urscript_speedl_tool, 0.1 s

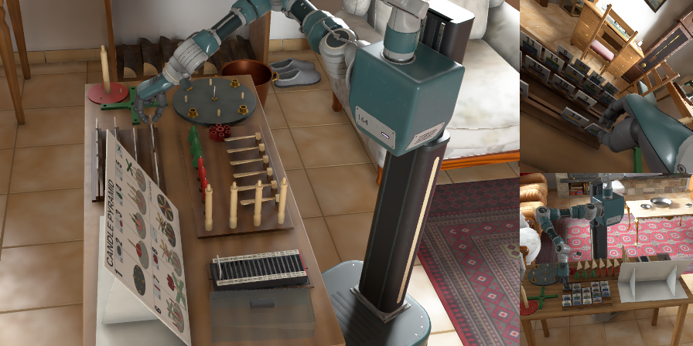R -256 1091 1575, -7 100 0, -99 -7 -14, 9, tips 15 35 124, 24 59 125, 6 59 125, -10 40 66, -21 39 60. Base. Camera 1155, 3 63 78, 100 -5 0

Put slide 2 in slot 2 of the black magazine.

speedl(in_tool([-0.003, -0.002, 0.005, 0.00, 0.00, 0.00]), a=5)
rq_move(250)
set_thumb([0.000, 0.012, 0.000])
set_index([0.000, -0.017, 0.001])
set_middle([0.000, -0.018, 0.000])
set_ring([0.000, 0.000, 0.000])
set_little([0.000, 0.000, 0.000])
set_base([0.000, 0.000, 0.00])
